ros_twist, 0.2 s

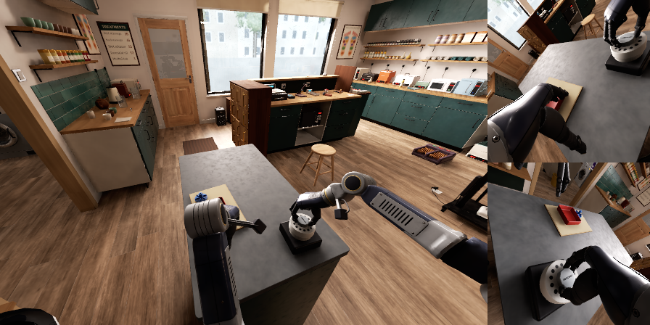R 568 -129 967, 0 0 -100, 33 94 0, 33, tips 15 21 124, 24 69 125, 7 70 125, -10 43 56, -22 42 51. L 440 110 1011, 0 0 -100, -100 0 0, 96, tips 15 12 123, 21 -106 124, 4 -106 125, -13 -107 122, -28 -104 102. Base. Camera 121 14 1489, 83 15 -54, 17 -98 0

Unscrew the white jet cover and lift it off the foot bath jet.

right_twist: {linear: {x: -0.001, y: -0.001, z: -0.004}, angular: {x: 0.00, y: 0.00, z: 1.99}}
right_gripper: {position: 0.018}
right_thumb: {thumb_x: 0.000, thumb_y: 0.000, thumb_z: 0.000}
right_index: {index_x: 0.000, index_y: 0.000, index_z: 0.000}
right_middle: {middle_x: 0.000, middle_y: 0.000, middle_z: 0.000}
right_ring: {ring_x: 0.000, ring_y: 0.000, ring_z: 0.000}
right_little: {little_x: 0.000, little_y: 0.000, little_z: 0.000}
left_twist: {linear: {x: 0.000, y: 0.000, z: 0.000}, angular: {x: 0.00, y: 0.00, z: 0.00}}
left_gripper: {position: 0.096}
left_thumb: {thumb_x: 0.000, thumb_y: 0.000, thumb_z: 0.000}
left_index: {index_x: 0.000, index_y: 0.000, index_z: 0.000}
left_middle: {middle_x: 0.000, middle_y: 0.000, middle_z: 0.000}
left_ring: {ring_x: 0.000, ring_y: 0.000, ring_z: 0.000}
left_little: {little_x: 0.000, little_y: 0.000, little_z: 0.000}
cmd_vel: {linear: {x: 0.000, y: 0.000}, angular: {z: 0.00}}
